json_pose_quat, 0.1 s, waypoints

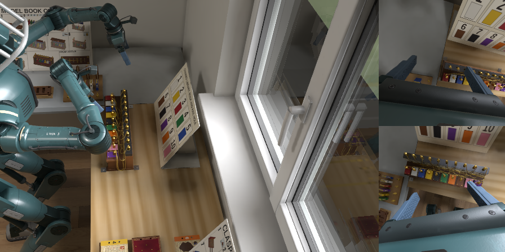R 366 -22 249, 47 15 -87, 29 -96 -1, 110. L 546 227 266, 35 -6 -94, -14 -99 1, 110. Base. Camera 264 -1298 1349, 27 67 -69, 95 -29 8
{"right": {"position": [0.366, -0.022, 0.249], "rotation": [0.041, -0.956, -0.141, -0.254], "gripper": 0.110}, "left": {"position": [0.546, 0.227, 0.266], "rotation": [0.017, 0.982, -0.068, 0.177], "gripper": 0.110}, "base": [0.000, 0.000, 0.000]}

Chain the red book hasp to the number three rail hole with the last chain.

{"done": true}
